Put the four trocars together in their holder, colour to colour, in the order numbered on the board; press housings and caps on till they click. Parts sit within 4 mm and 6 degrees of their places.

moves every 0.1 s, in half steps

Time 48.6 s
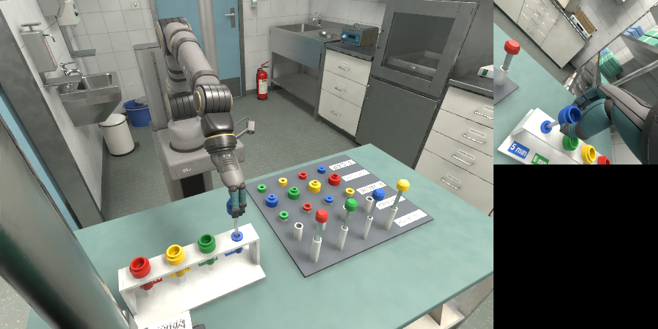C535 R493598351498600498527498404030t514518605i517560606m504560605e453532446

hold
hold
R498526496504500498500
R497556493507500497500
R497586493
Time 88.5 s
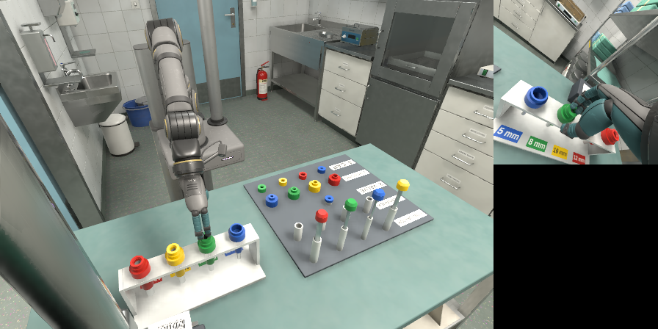C535 R476610349506600498514498401031t513517605i518562606m503560605e447533443

Rm500506503
Ri500499499
Ri500496499
Rm500503500
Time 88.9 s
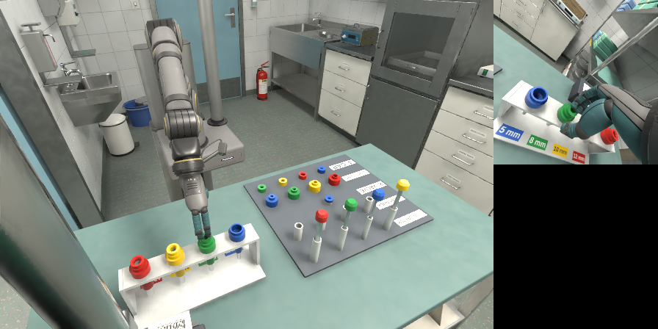C535 R476610349505600500514499401034t513517605i518563606m503563607e447533444

Rm500502500
R498502499t500496500i500503500m500506499
R498496499t500491500i500509500m500512499
R500488500m500512499
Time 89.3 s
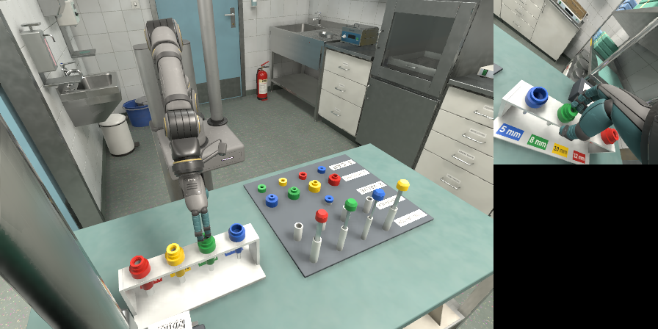C535 R476610349505600501514500401045t513512605i518567606m503572606e447533444

R503476500m500508499
R515466506500496500500m500499500
R540462516500488500500m500495500
R573470528499480502500
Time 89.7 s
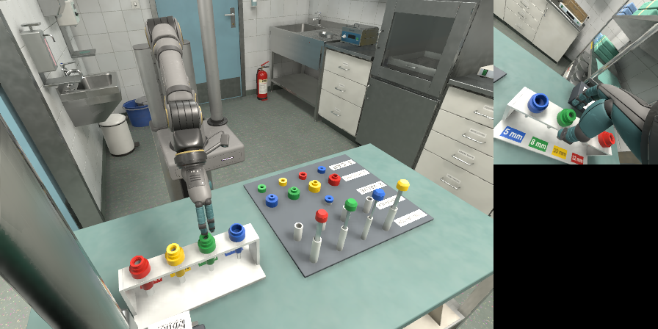C535 R480605350505600501518500402051t513509605i518570605m503572606e447532445

R604486540500474503500
R623504549500468503500e517500500
R631518555500466503500e519504494
R631528558500466500500
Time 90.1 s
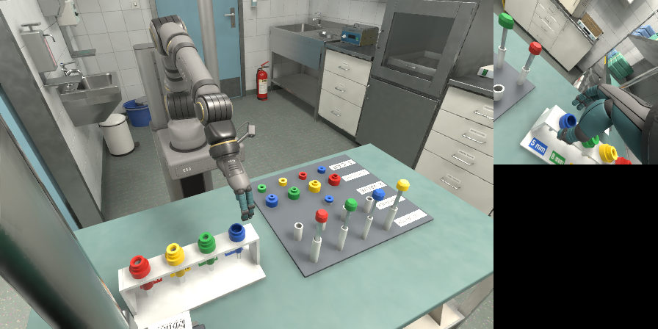C535 R500605359503600501535500406050t513508605i518570605m503571606e450532446

R632532560500466500500
R626536564500466500500
R623538569499466502500
R617542577499466502500
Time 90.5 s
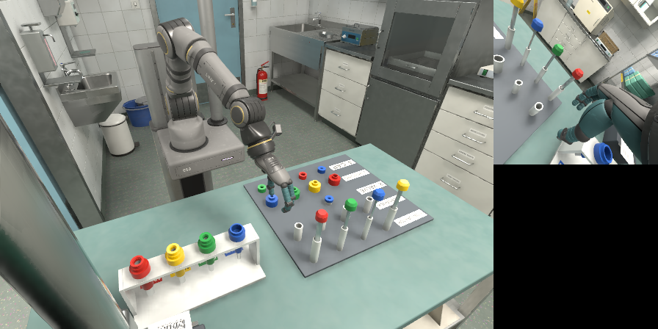C535 R521611369502600501552500415050t513508605i518570605m503571606e455533444

R612544583499466502500
R607548587499468502500
R604548588498468499500
R606552586498468499500
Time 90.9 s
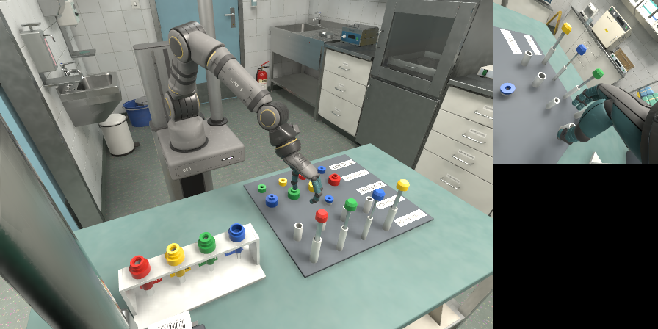C535 R539619384501600501567500426050t513508605i518570605m503571606e463536444

R606552586500468500500
R604556582499470502500
R595562576499472502500
R580566563497478500500
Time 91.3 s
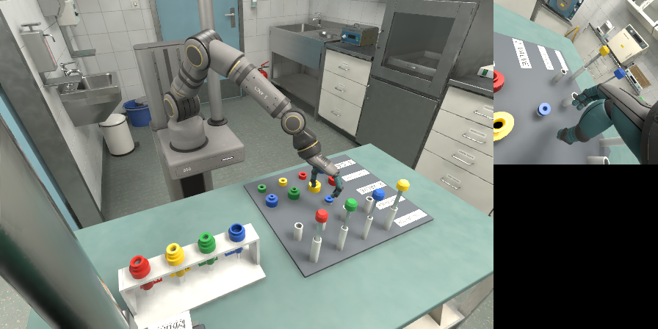C535 R556629397500600500579500439050t513508605i518570605m503571606e473541443

R556564545498484499500
R531552525
R512532511
R503514502500498500500
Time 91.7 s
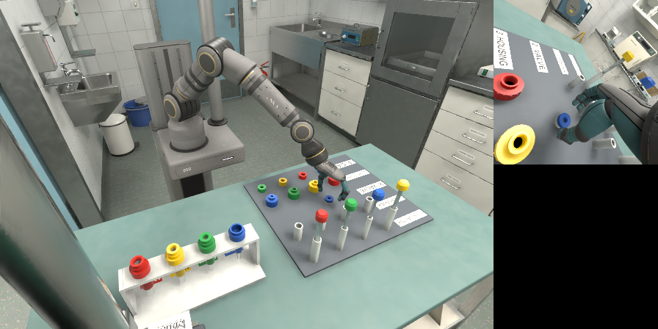C535 R562637402500600500582500443050t513508605i518570605m503571606e480546443

hold
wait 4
R497498498
hold
hold
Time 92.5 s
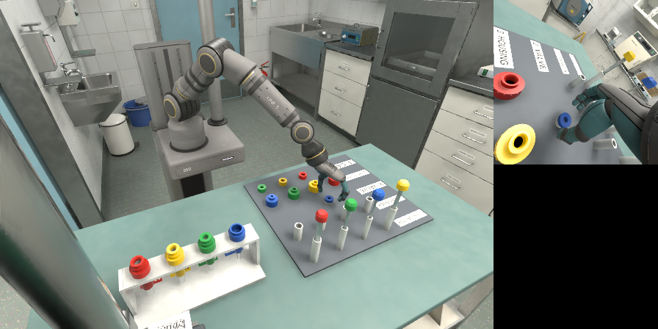C535 R562637402500600500582500443050t513508605i518570605m503571606e480546443

hold
R498516499t500501500i500498500m500497500
R498530499t500507500i500492500m500492500
R498534499t500511500i500488500m500488500
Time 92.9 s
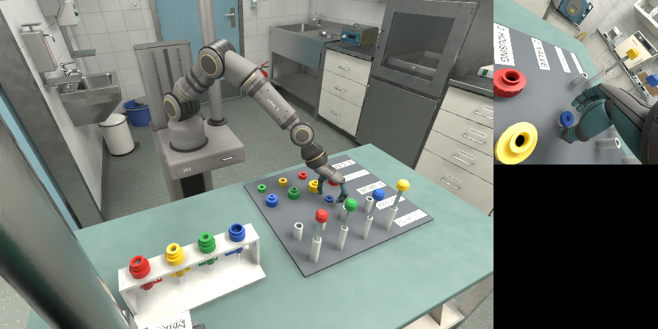C535 R562640402500600500582500443042t513512605i518566606m503566606e481547443

R498524499t500511500i500488500m500487500
R498510499t500511500i500489500m500488500
Rt500507500i500494500m500494500
Rt500505500i500496500m500496500
Rt500504499i500497499m500498499
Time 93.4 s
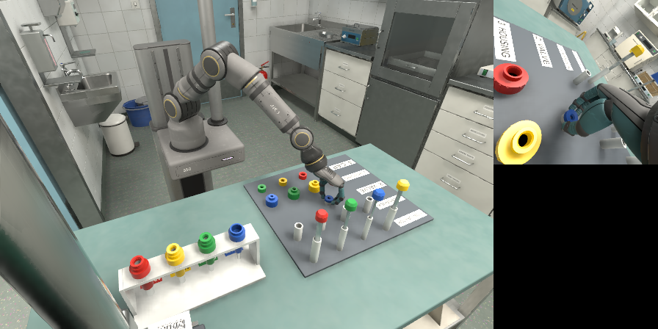C535 R562642402500600500582500443022t513521605i518555606m503555606e483548443

Rt500506498i500496498m500497498
hold
R497488498
R494468495t501504499i500498500m500499500
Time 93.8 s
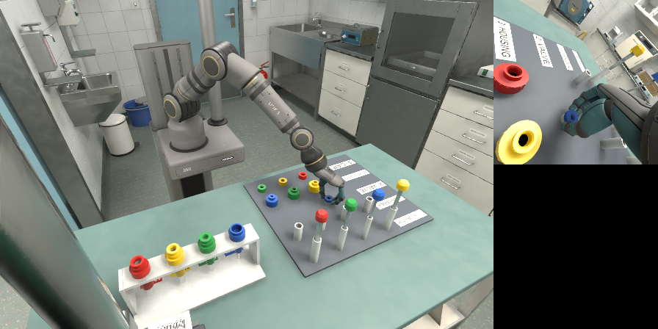C535 R562642402500600500582500443021t513521605i518554605m503554605e483548443

R480442483501506498500
R459424468501512498500
R436418449500518500500t500504499m500498499
R419418434500522500500
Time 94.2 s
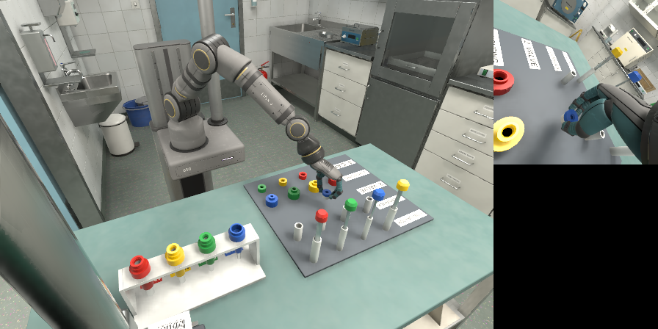C535 R557632398501600500579499439021t513521605i518555606m503555606e476543443

R408424426500526500500
R404430421502528501500
R400436420502528501500
R398438419502528501500
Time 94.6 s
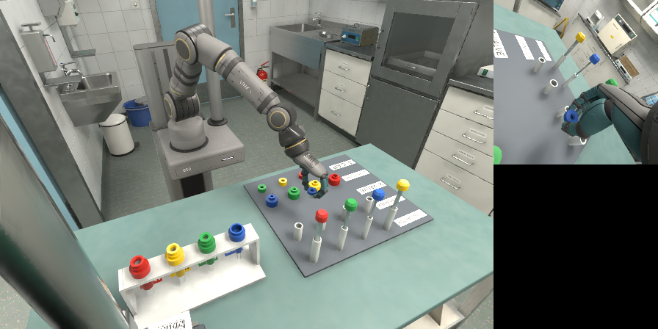C535 R542620385500600500569500428021t513521604i518555606m503554605e465537444

R397440421500530500500
R395442420500530500500
R395444420500530500500
R394446418500530500500
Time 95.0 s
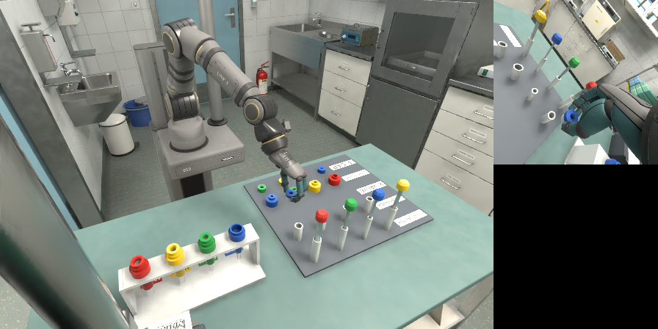C535 R525610372501600500556500417021t513521604i518555606m503554605e458534445

R391452419500532500500
R388458419500532500500
R389472422499532502500
R392492427500532500500
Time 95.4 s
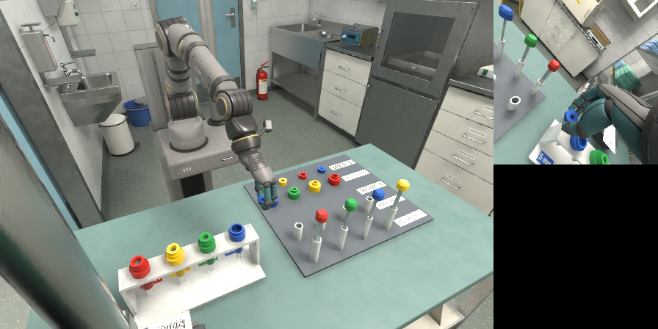C535 R506603359501600500540500408021t513521604i518555606m503554605e453533445

R409516442502526501500
R433536459502520501500
R460538476
R483526490499506502500
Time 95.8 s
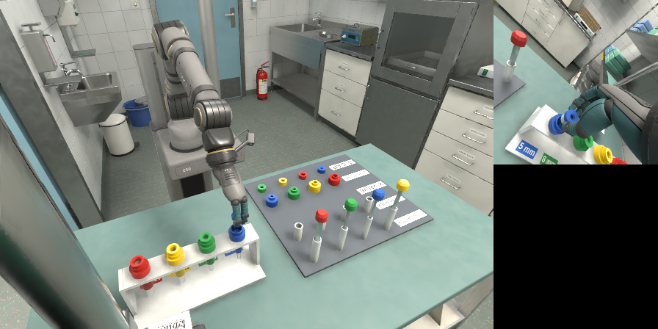C535 R494607351500600501528501404021t513521604i518555606m503554605e452534442

Re494502495
hold
hold
hold
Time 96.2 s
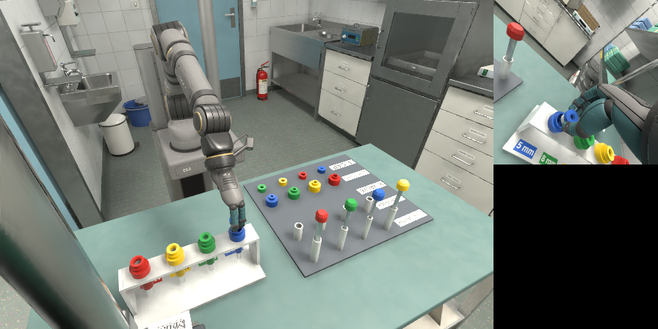C535 R493608350500600500527500404021t513521604i518555606m503554605e451534441

hold
R498500499
hold
R498502499
R500506500
R500510500
R500516500
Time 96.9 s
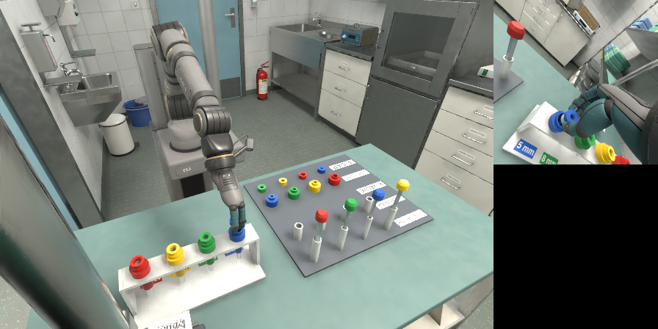C535 R493609350500600500527500404021t513521604i518555606m503554605e451535441

R500514500
R500510500
hold
hold
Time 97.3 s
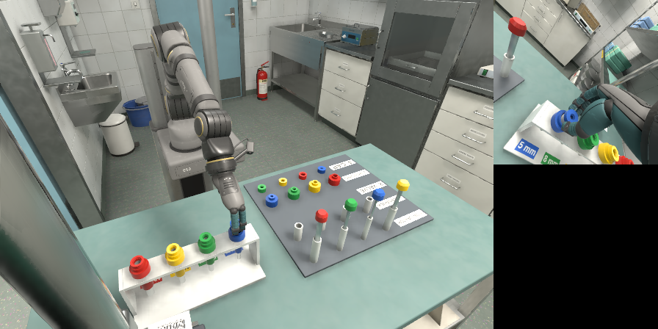C535 R493611350500600500527500404021t513521604i518555606m503554605e452535440

hold
Rt500503499
R500498500t500501500i500499500m500499500
R500496500t500499500i500501500m500501500
R500494500t500499500i500502500m500502500
R498488499500500497500t500498500i500502500m500502500
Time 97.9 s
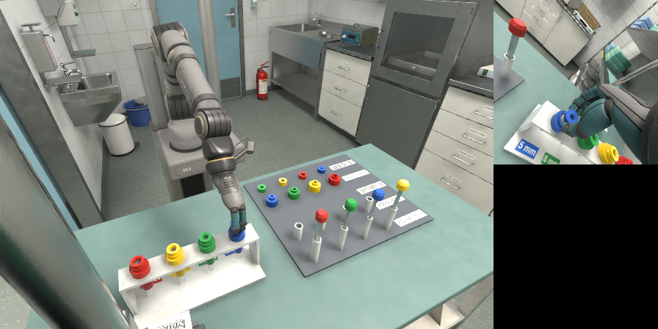C535 R493610350500600500527500404024t513519605i518556606m503556605e452535440

R497480500501500496500t500497500i500503500m500503500
R496478509502500494500t500497500i500505500m500505500
R493478520502500494500t500499500
R490488527502500494500
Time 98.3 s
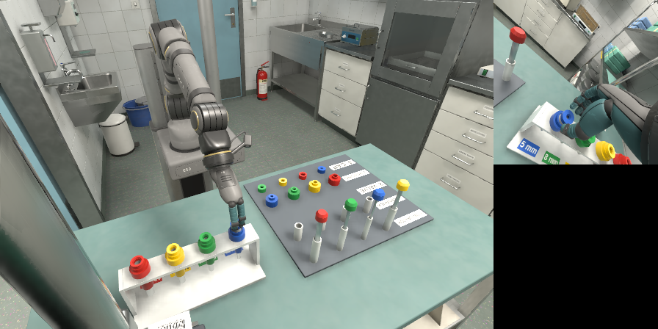C535 R493607352503600501527500404031t513517604i518561606m503560605e450534442

R491494530
R492500521501500496500
hold
hold
